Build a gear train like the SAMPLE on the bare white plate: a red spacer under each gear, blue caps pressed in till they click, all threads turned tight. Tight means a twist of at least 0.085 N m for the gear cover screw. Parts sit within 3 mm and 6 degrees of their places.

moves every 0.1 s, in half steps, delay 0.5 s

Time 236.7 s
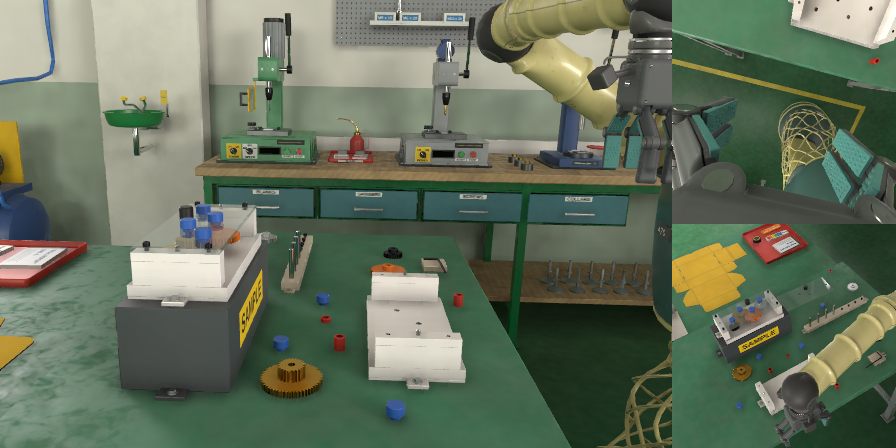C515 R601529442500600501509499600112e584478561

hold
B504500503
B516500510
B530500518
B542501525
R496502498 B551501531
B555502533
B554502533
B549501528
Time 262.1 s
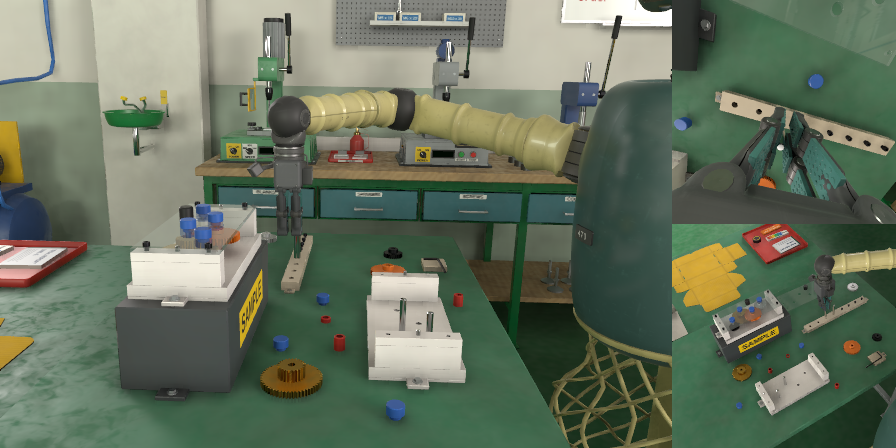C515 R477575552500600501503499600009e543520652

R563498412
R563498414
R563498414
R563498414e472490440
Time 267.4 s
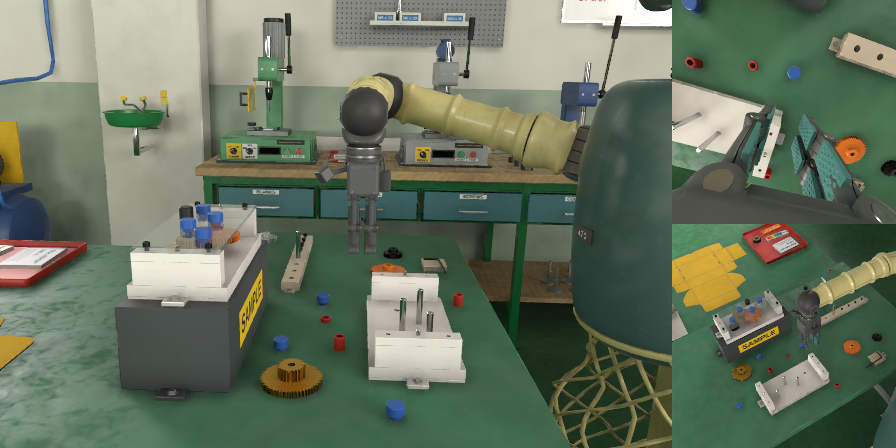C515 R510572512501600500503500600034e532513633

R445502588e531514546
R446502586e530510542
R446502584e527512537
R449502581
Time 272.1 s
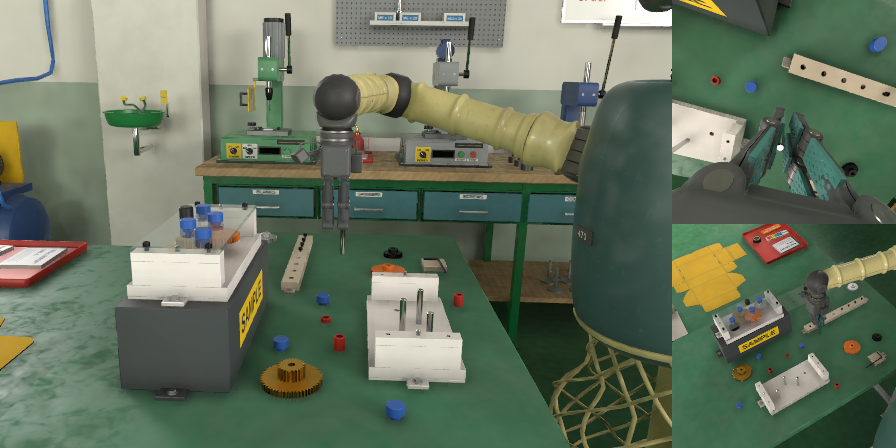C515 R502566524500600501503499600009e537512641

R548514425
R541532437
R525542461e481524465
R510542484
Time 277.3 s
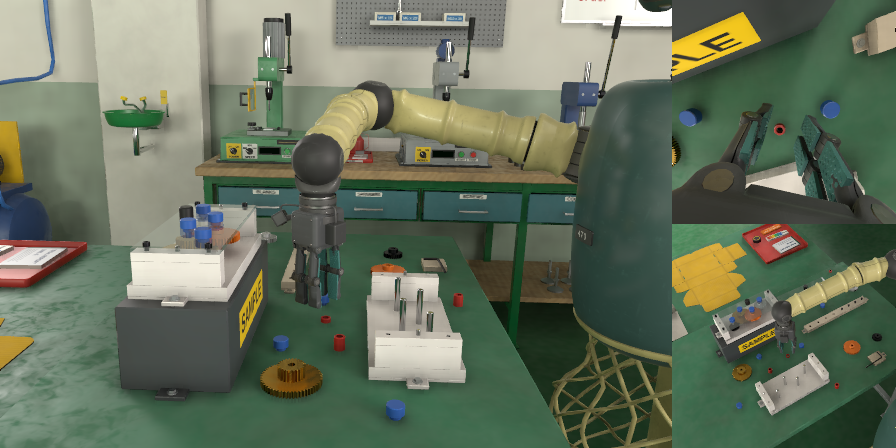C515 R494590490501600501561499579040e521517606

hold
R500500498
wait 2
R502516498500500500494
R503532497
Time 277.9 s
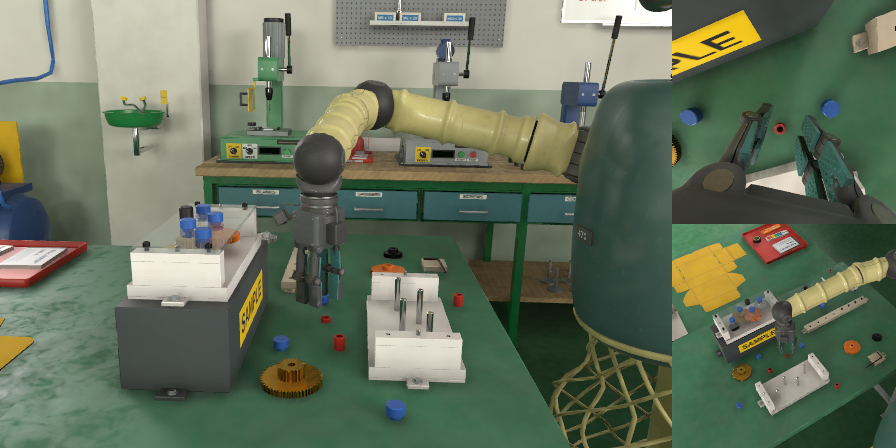C515 R494590490500600500561500579040e521517606

R501538496
R500534498
R502520500
hold
R500500500
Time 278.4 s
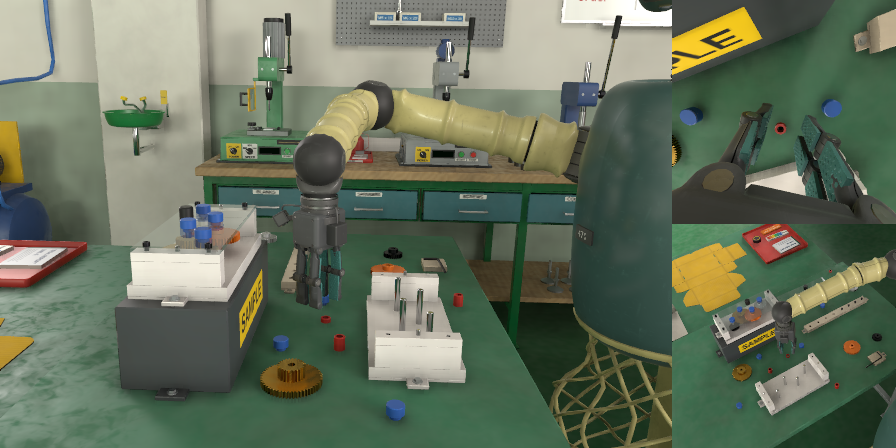C515 R494591490500600500561500579040e521517606

R500500500500500500475
hold
hold
hold
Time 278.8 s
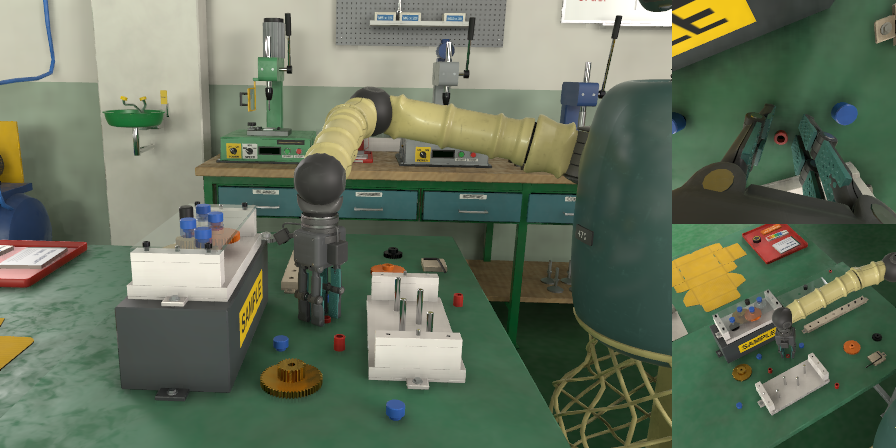C515 R494598489500600500561499579034e520520605

hold
hold
R503478497e500496498
R508456492
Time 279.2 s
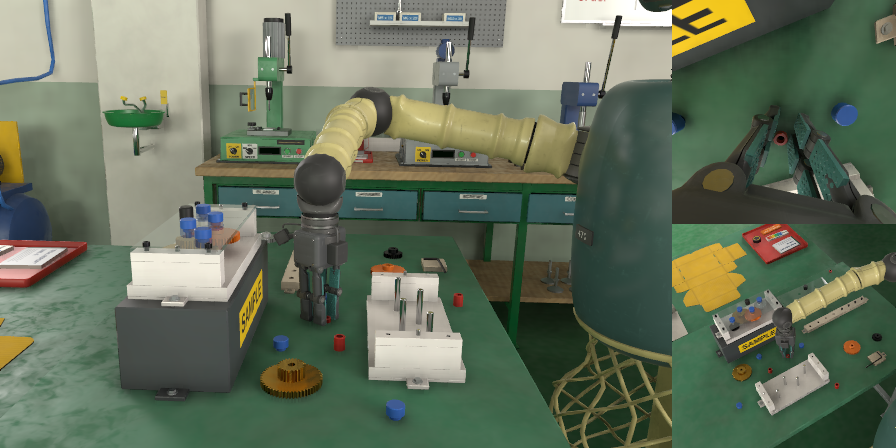C515 R494598489500600500561499579017e520520605

R523442479
R541440462
R557446447
R565458439
R570462436
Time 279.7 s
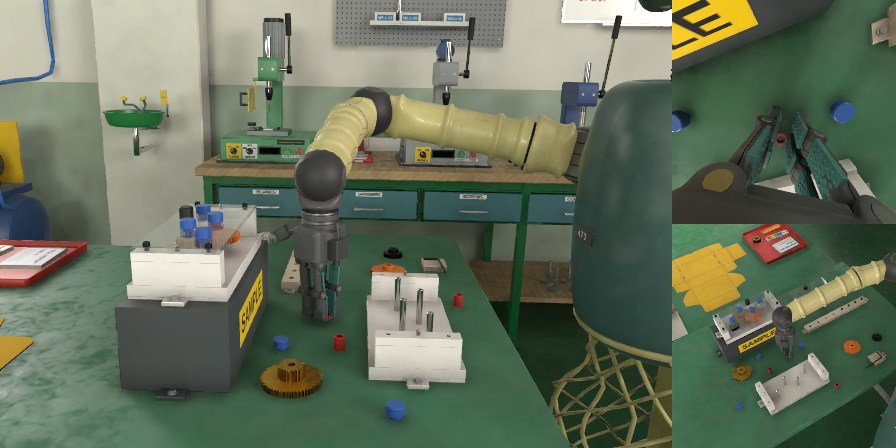C515 R495595489500600500561500579017e520520605

R572464436
R570464436e498478444
R570464436e499482440
R570470436
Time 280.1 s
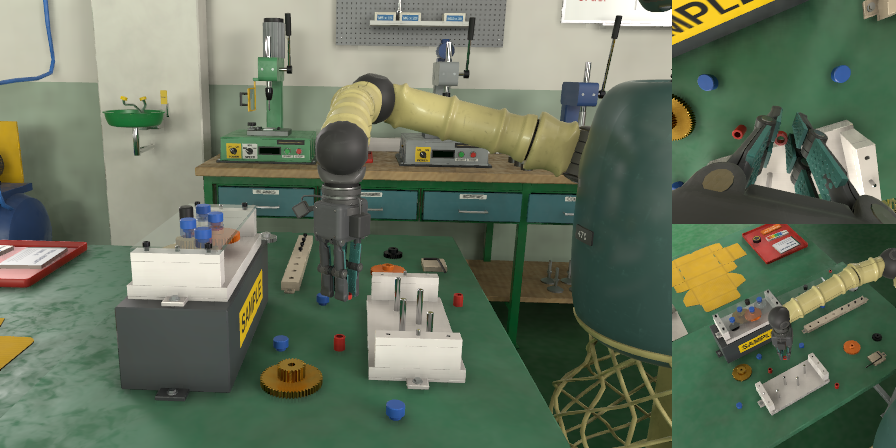C515 R507582478500600501561500579017e520511597

R567478439
R551500456
R528520474
R510518490
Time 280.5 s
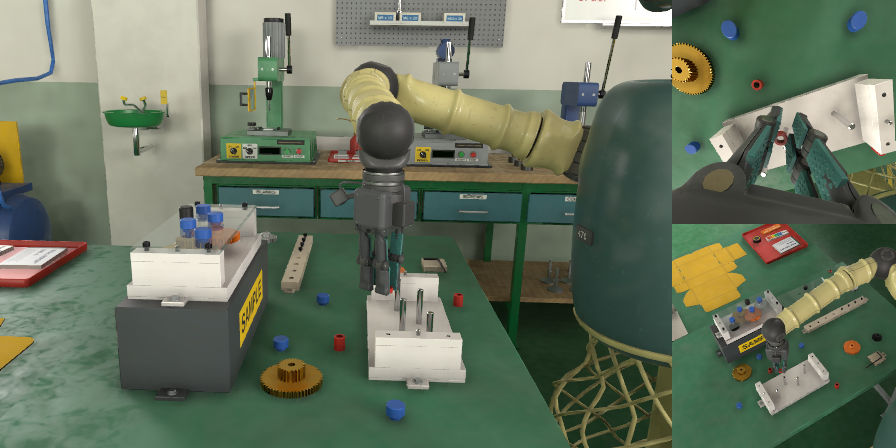C515 R521575466500600501561500579017e520506587

R502506498
hold
hold
hold
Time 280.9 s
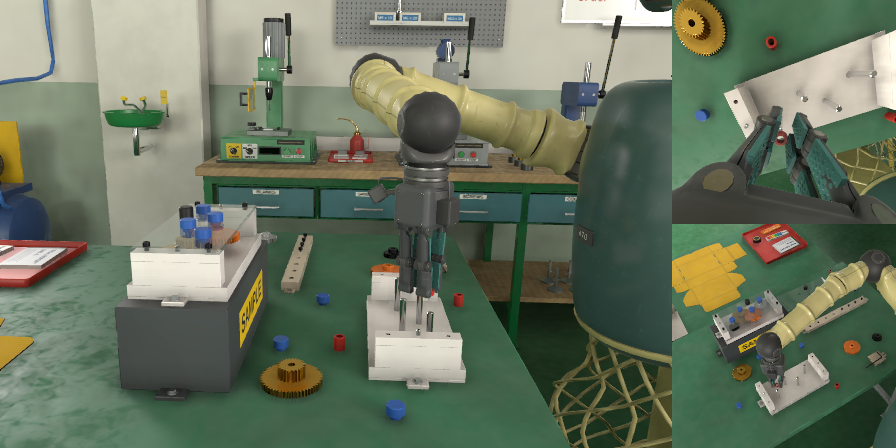C515 R534573454500600501561499579017e520503573

hold
hold
hold
R498500502
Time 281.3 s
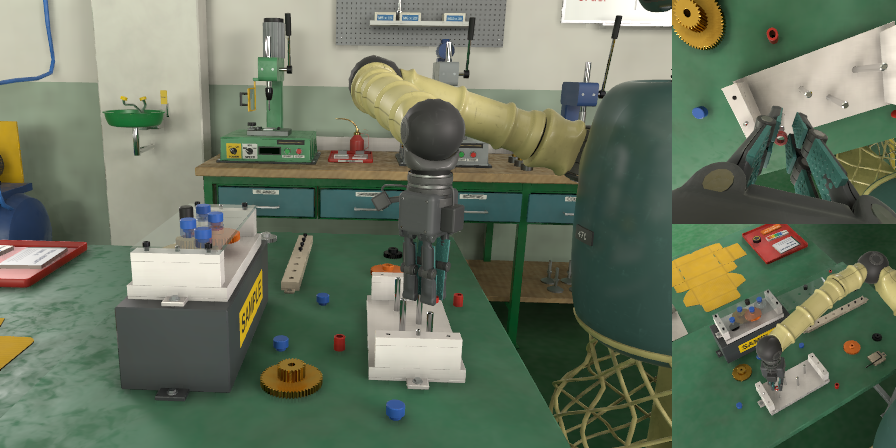C515 R534574454500600501561499579017e520504572

hold
R500500500
hold
R500506498
R500516498
R502520500
R502518500
R500520500
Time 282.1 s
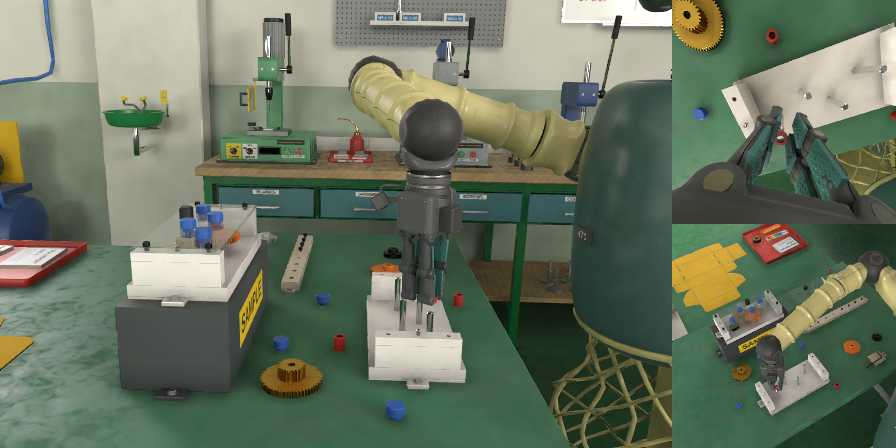C515 R534574454500600501561499579017e520504573

R500526500
R500534500
R500538500
R502540500
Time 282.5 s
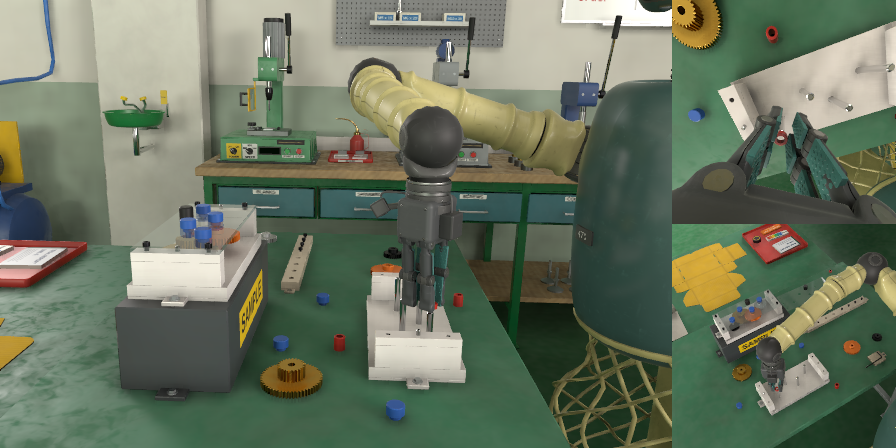C515 R534577454500600501561499579017e520505572

R502540500
R500534500
R500526500
R502514498
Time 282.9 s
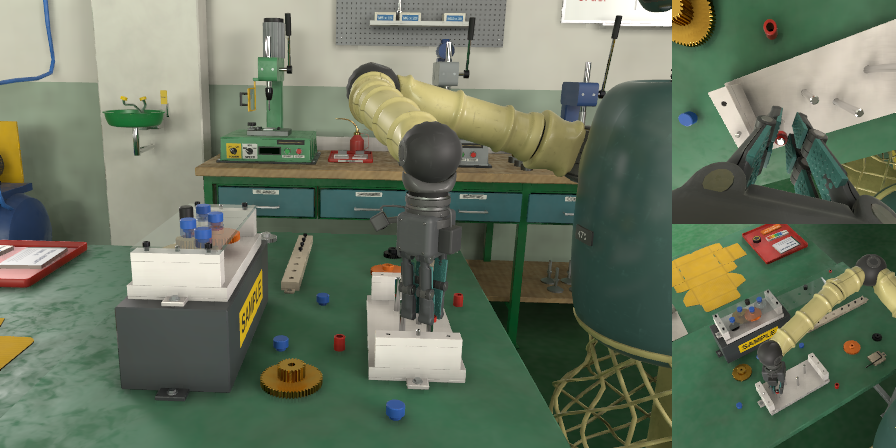C515 R534583454500600501561499579017e519508572

R502506498
hold
hold
R500500500500500500511
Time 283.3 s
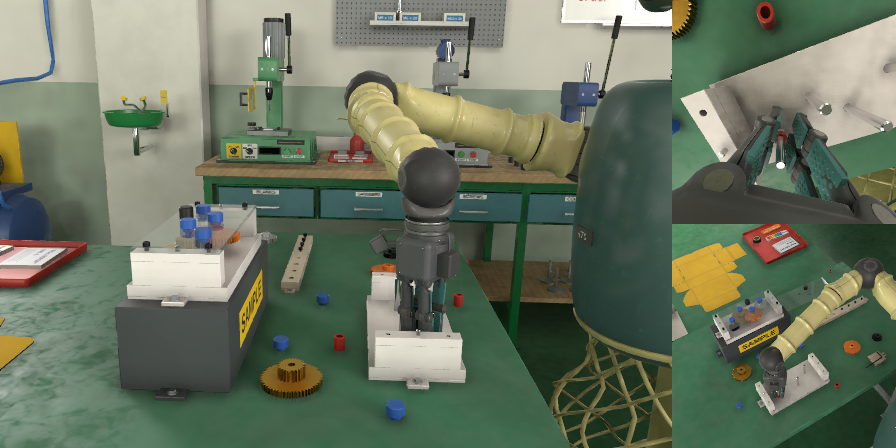C515 R534591454500600501561499579017e518512571

hold
hold
R502500500
hold
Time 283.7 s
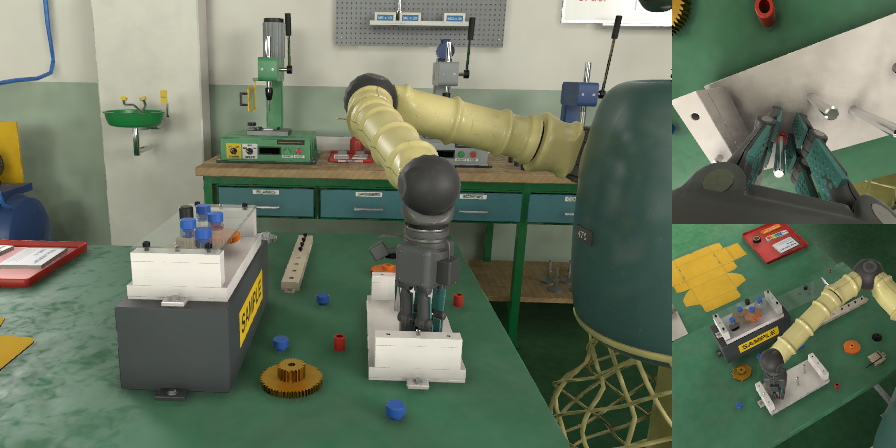C515 R534593454500600500561500579017e518513571

hold
hold
R500478500
R498454500e503486505
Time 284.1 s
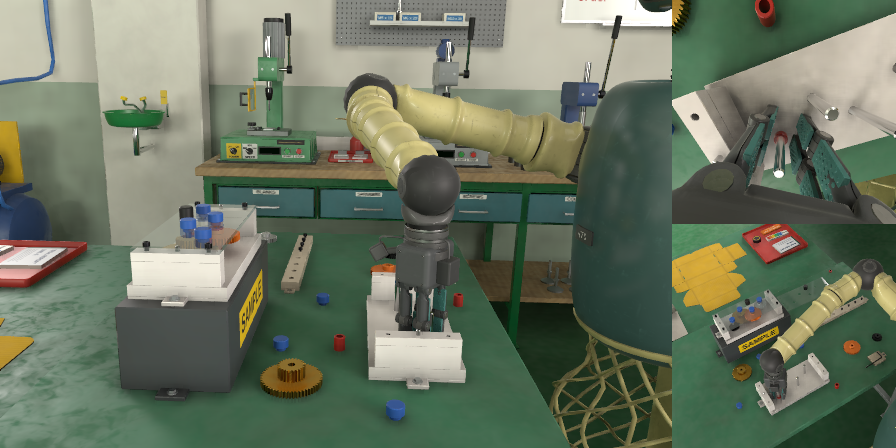C515 R534593454500600500561500579028e518513571

R495432505e506476512
R489426514500500500512e509464523
R472438535500498500500
R454458557500494500500
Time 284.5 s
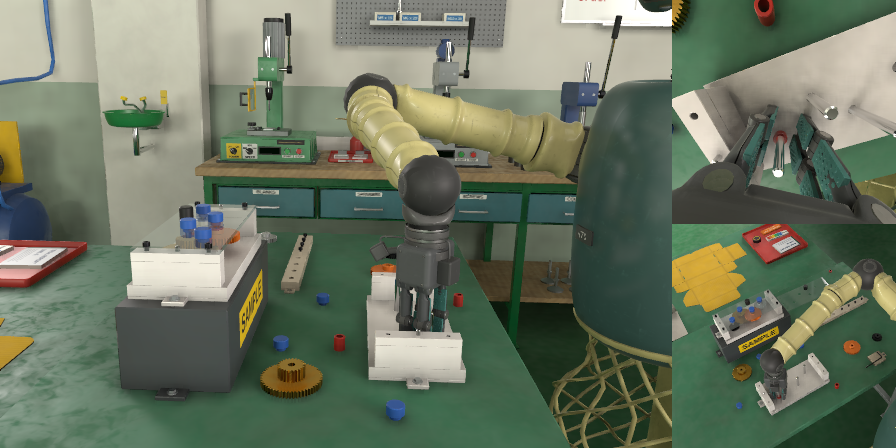C515 R534593454500600501561500579028e518513571

R442484575500492498500
R437502580500492498500
R437508580500494500500
R436508582502494500500
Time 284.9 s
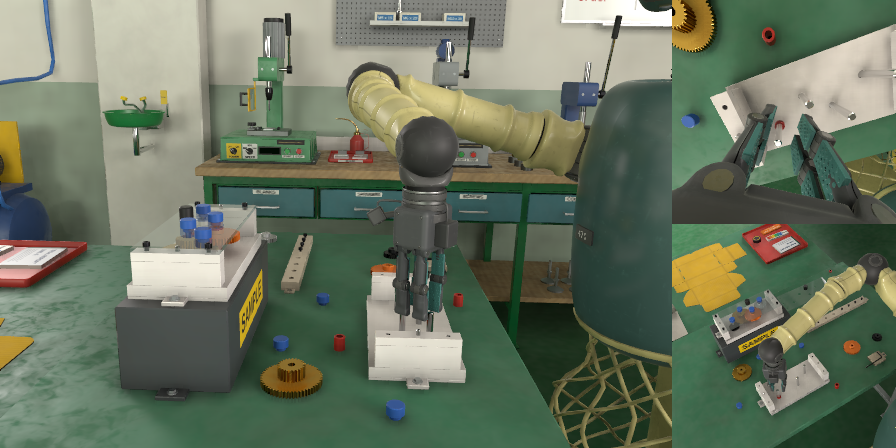C515 R532578456500600500561500579038e519507574

R436510582502492500500e510520574
R435510580500492500500e511524570
R435508580502494500500e514518567
R436508582502494502500
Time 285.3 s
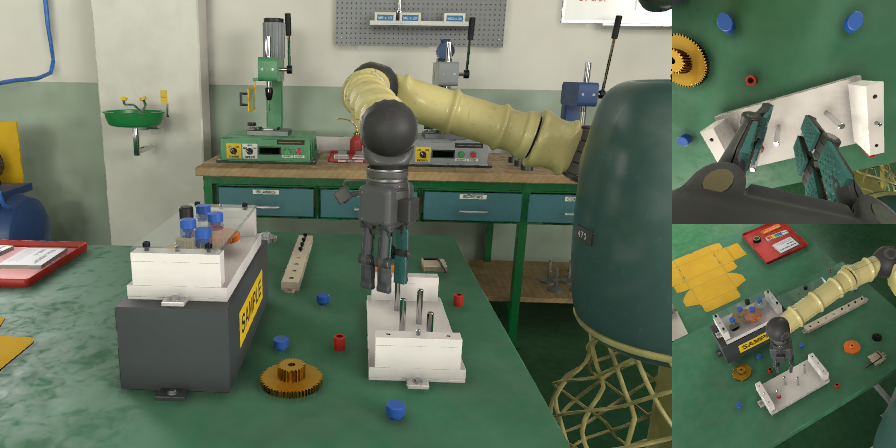C515 R519575473501600500557500582040e520506590

R436508582502492502500
R436508582500492500500
R437510580500494500500
R437510580502494500500
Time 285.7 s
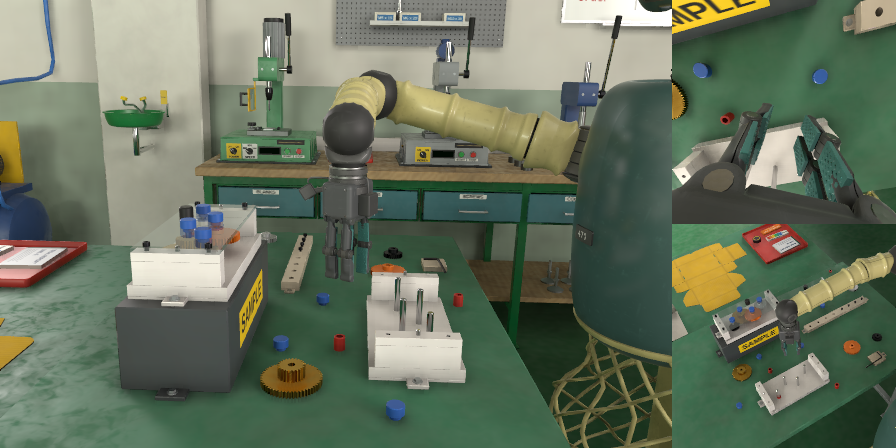C515 R503577493501600500551499586040e523512611

R437508580502492500500e517518545
R437508580502492502500e517518543
R436508582500494502500e517516541
R437506580500494500500e516514536
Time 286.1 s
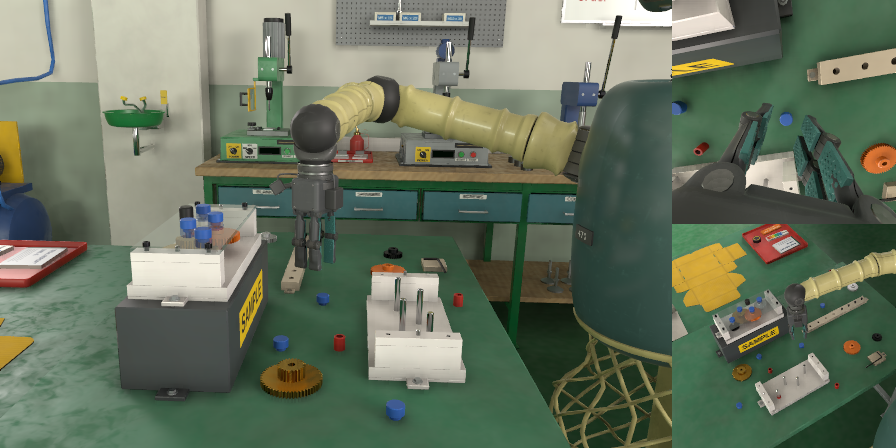C515 R490579509501600500547500588040e527514622

R437508580502492500500e514514530
R437510580502492502500
R437508580502494502500
R436506582502494500500
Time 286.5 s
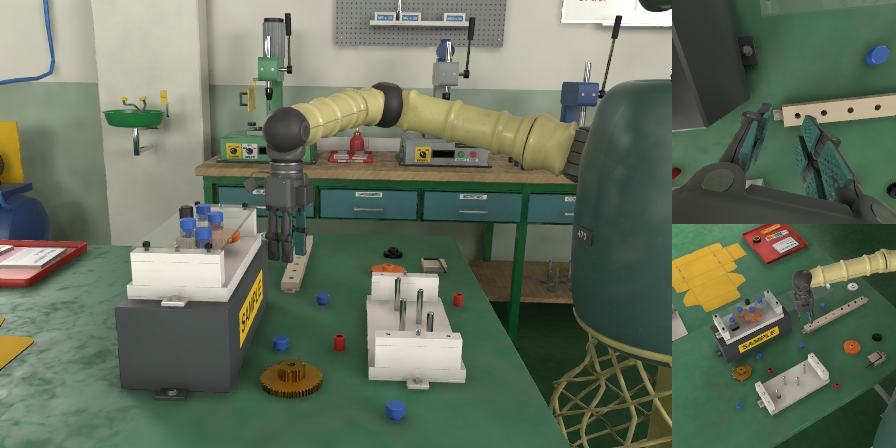C515 R476581527500600500542500591040e531518632

R437508580500492500500
R437510580500492502500
R437508580502494502500
R437508580502494502500
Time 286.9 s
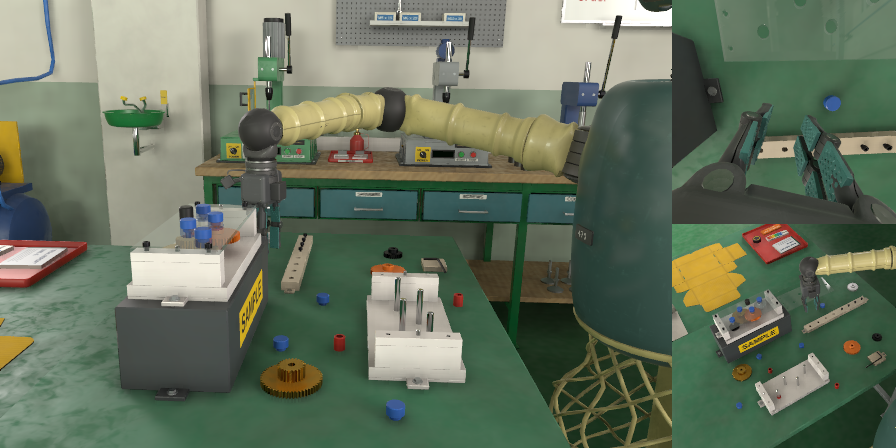C515 R461583545500600500537500593040e534521640

R437508578502492500500
R437508578502492500500e495516495
R437508578502494502500e492518492
R437508580502494502500
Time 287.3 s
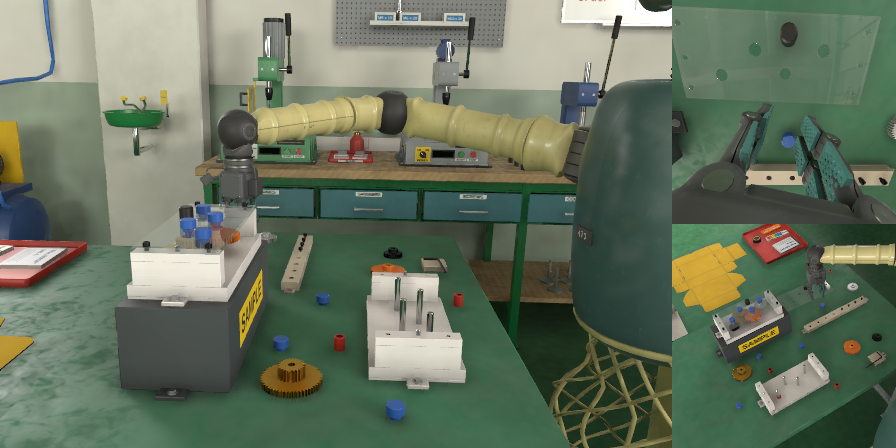C515 R447585563501600500531500595040e536523643

R437506580502492502500
R437508578502492502500
R438508576502494502500
R441506573502494500500
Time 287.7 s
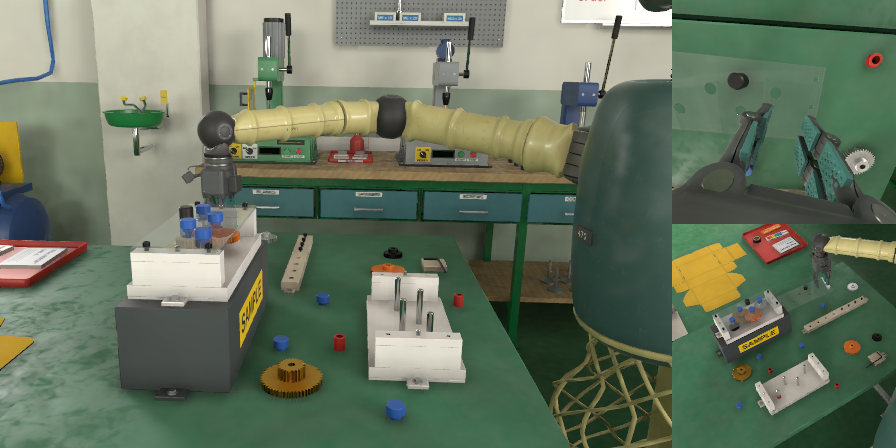C515 R433587581501600500526500597040e535526643

R452504557502494500500
R466504540
R483500519
R495498503
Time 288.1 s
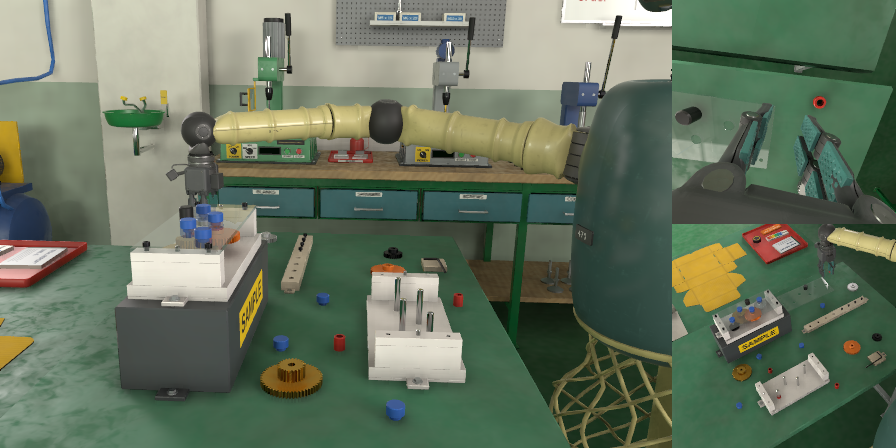C515 R418589599501600500521500598040e533529639

hold
hold
hold
hold
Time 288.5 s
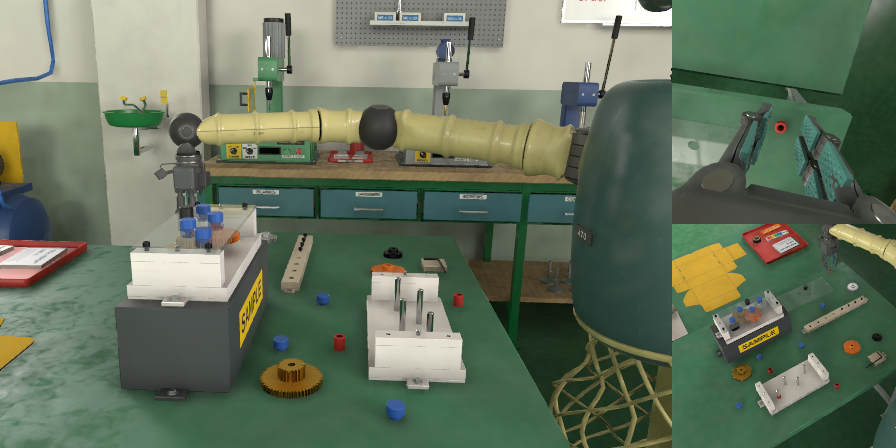C515 R409590612501600500518500598040e527532630

R501496496
hold
hold
hold
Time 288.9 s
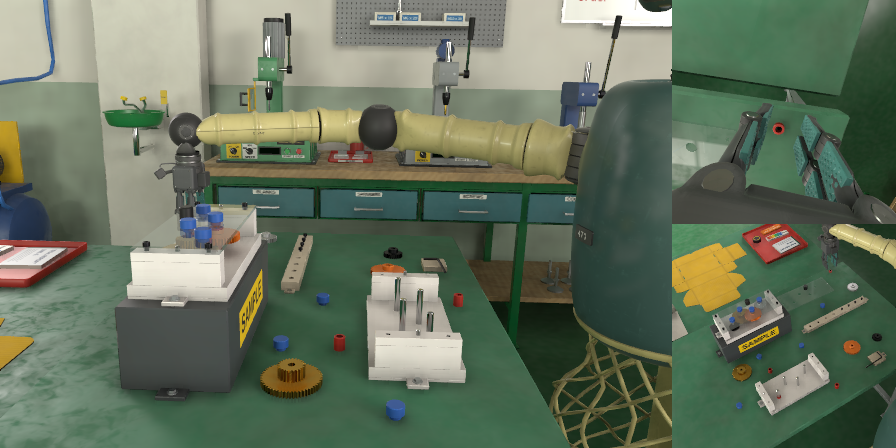C515 R409590611501600500518500598040e527532629

R501514496500498500494
R501530494
R501538494
R503534497
R502518498
hold
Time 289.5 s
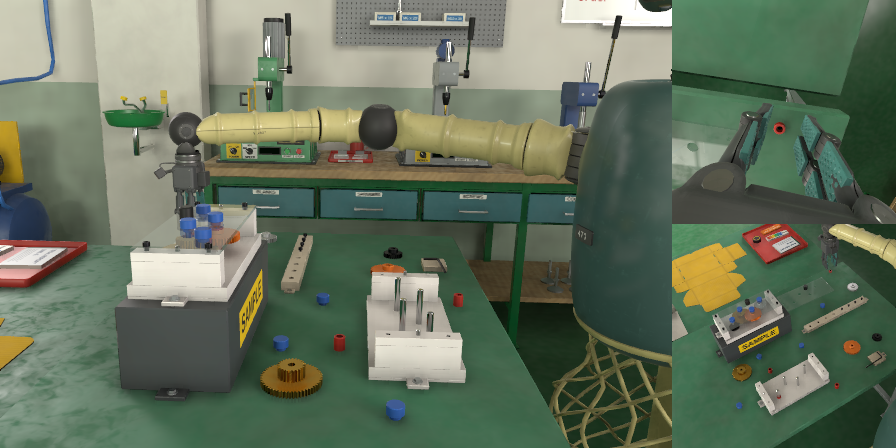C515 R409590611501600500518500598040e527531629

hold
R500500498500500500475
hold
hold
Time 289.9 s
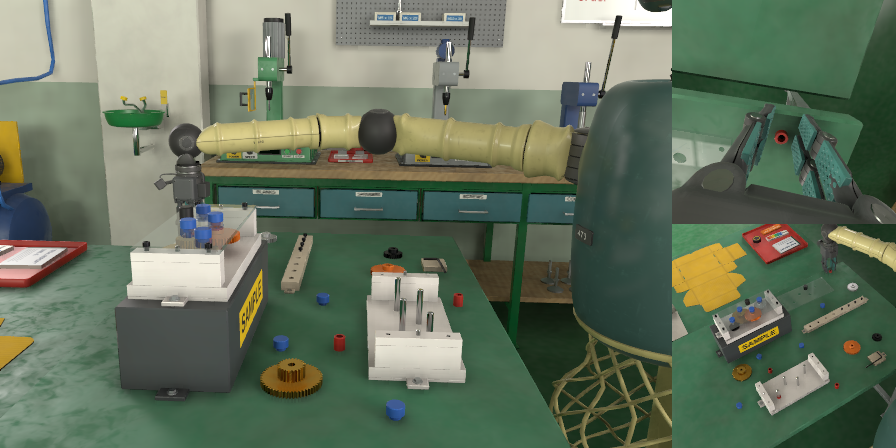C515 R409598610501600500517499599034e527535630

R500498500
hold
hold
R506478493
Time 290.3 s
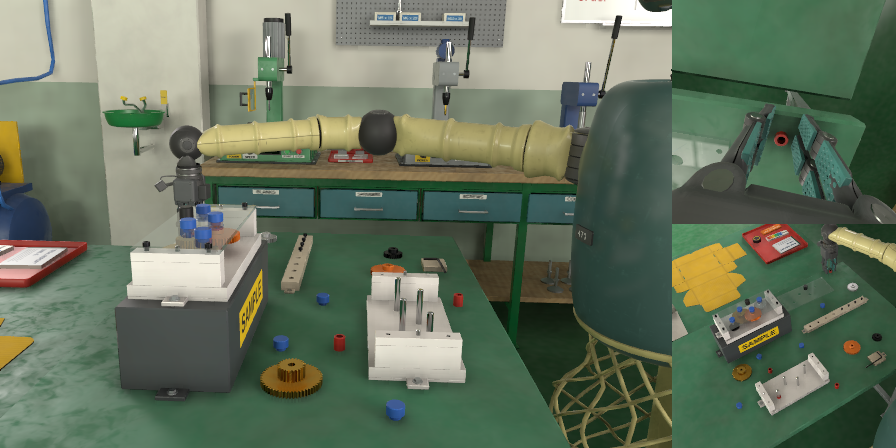C515 R409598610501600500517500599022e527535630

R512458482
R532454458
R552464434500498500500
R563476422
R566486416
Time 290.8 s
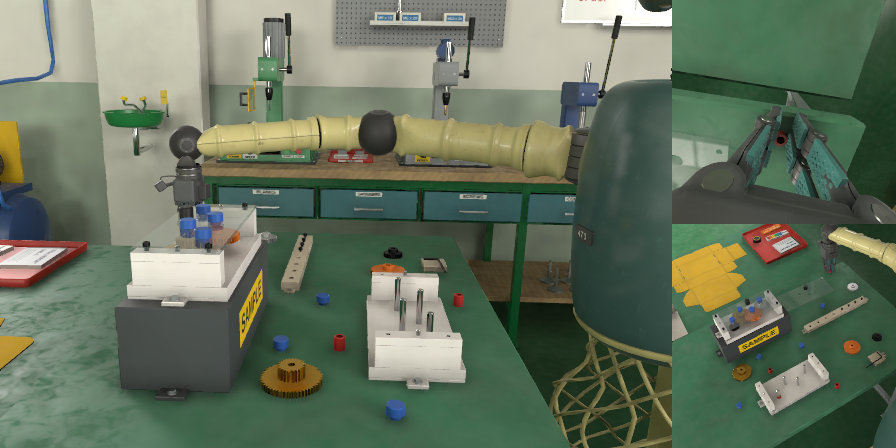C515 R409598610501600500517500599017e527535630

R567490413498498498500e519494527
R567490413498496498500
R566490415
R566490415498498498500
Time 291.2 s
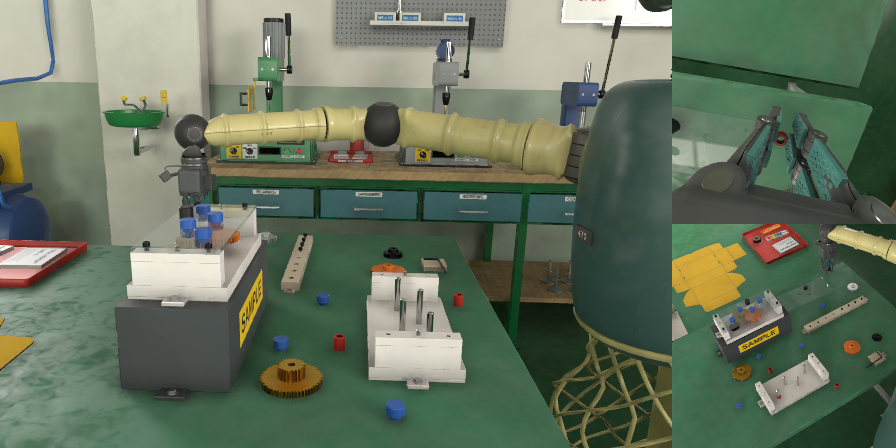C515 R415589602500600501516499599017e531529636

R566490415
R567490413498498498500
R567490413498496498500
R567492413e496494491
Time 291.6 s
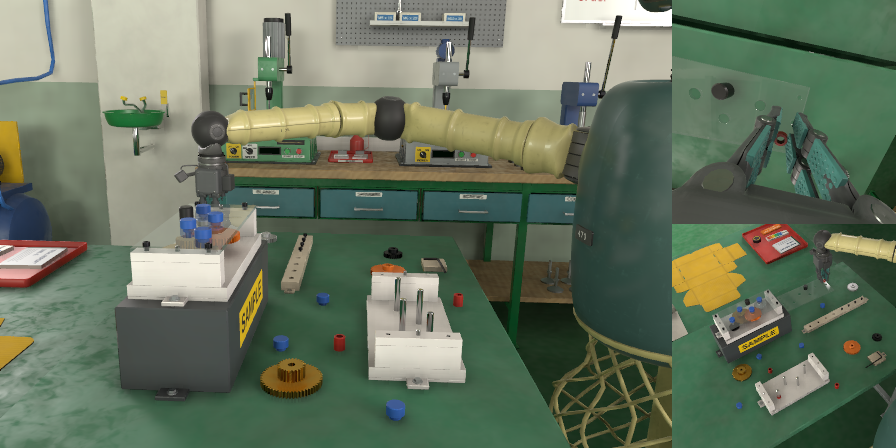C515 R430587583499600501514499599017e535526642

R566490415498498500500e491496486
R566490415e490492481
R567490413498498498500e487488475
R567490411e484490470
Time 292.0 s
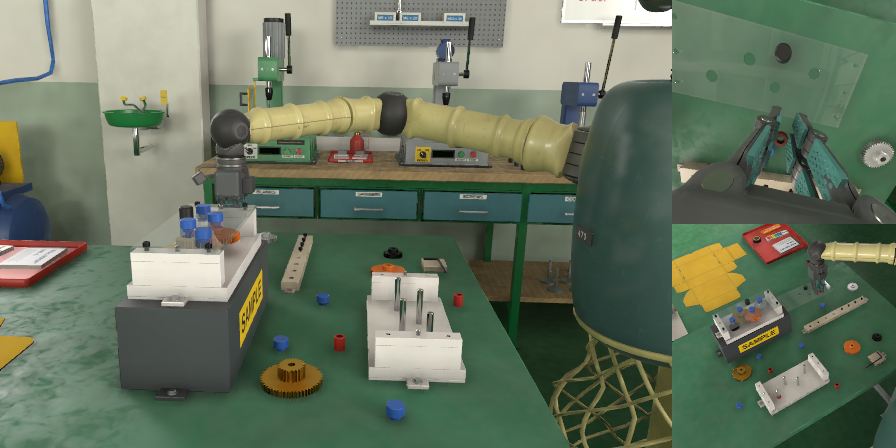C515 R445585565500600501513499599017e536523643

R567490413500498500500e483492467
R566490415500496500500
R566490415
R564492414498498498500
